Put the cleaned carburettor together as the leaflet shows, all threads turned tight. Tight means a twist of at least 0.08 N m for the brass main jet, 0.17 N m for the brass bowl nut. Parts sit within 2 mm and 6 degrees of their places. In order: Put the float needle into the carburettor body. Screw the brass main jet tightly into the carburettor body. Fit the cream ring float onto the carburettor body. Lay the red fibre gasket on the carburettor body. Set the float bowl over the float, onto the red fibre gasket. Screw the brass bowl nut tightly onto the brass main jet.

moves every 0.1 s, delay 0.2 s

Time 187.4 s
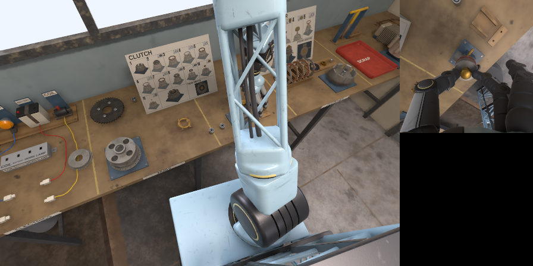C558 R551675404500600500593500463028t500473676i530598674m500524678r470598674e514518338

R500499501500450500500t500500499i500515489r500516489
R500500501500451500500t500501500i500513490r500511492
R500500500500451500500t500501500i500509494r500507494
R500499500500450500500i500505496r500504497
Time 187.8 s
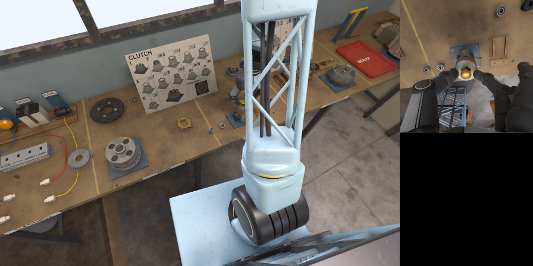C558 R551675404500600500593500537032t500471676i530619661m500526678r470620661e524516337

R500499500500450500500i500502498r500503498
R500500500500451500500
R500500500500451500500
R500500500500451500500
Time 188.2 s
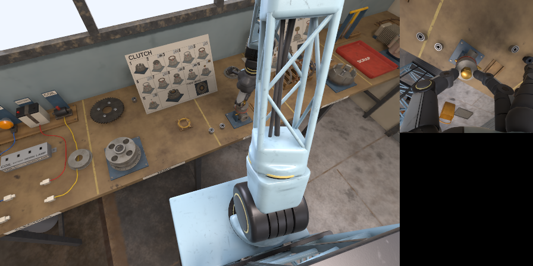C558 R551675404500600500551500586032t500471676i530624658m500526678r470625657e530515336

R500500500500451500500
R500500500500451500500
R500500499501452500500
R500500499500453500500
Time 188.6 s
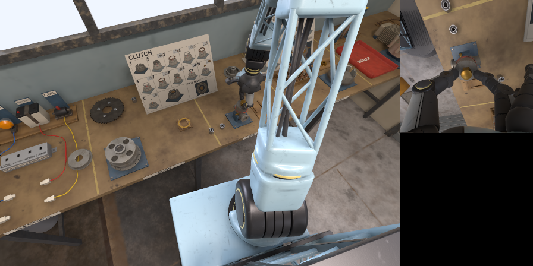C558 R551675404500600500469500595032t500471676i530624657m500526678r470624657e539514335

R500500500500453500500
R500500500500453500500
R500500499500453500500
R500500500500453500500
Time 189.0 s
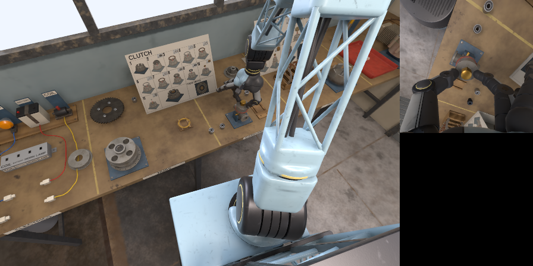C558 R551675404500600500414500552032t500471676i530624657m500526678r470624657e547514334

R500500500500453500500
R500500500500453500500
R500500500500452500500
R501500500501451500500
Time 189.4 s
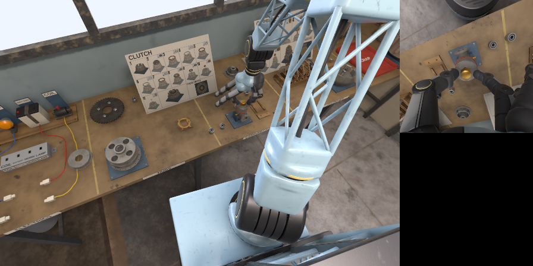C558 R551675404500600500402500483032t500471676i530624657m500526678r470624657e554514333

R501500500501451500500e515502498
R500499499500451500500
R499500500500456500500
R501500500500475500500
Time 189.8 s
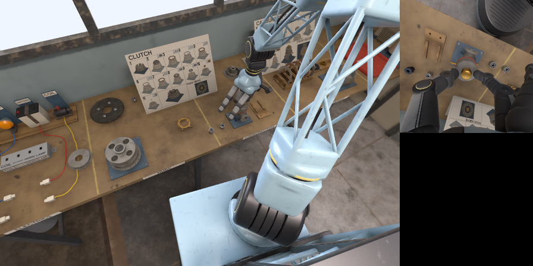C558 R551675404500600500432500426032t500471676i530624657m500526678r470624657e559515333

hold
hold
hold
Rt500503500m500498500
